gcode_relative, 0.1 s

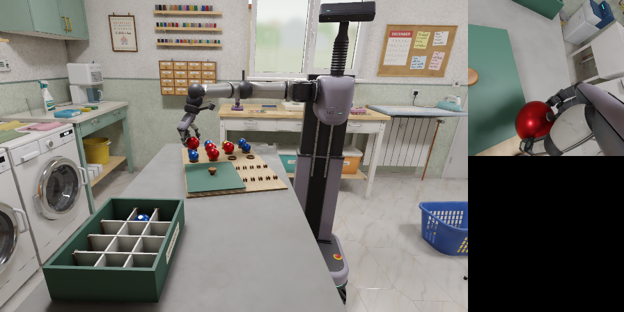R 407 -612 1010, -19 20 -96, 76 -59 -28, 34, tips 12 6 105, 12 69 106, 5 37 58, -8 35 51. Base. Camera 1384 -287 1315, -93 -14 -34, -16 99 2

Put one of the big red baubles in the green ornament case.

G91 G1 X0.5 Y0.0 Z-0.2 A0.0 B0.0 C0.0 S19.4
M100 (base) 18.1 2.8 0.0
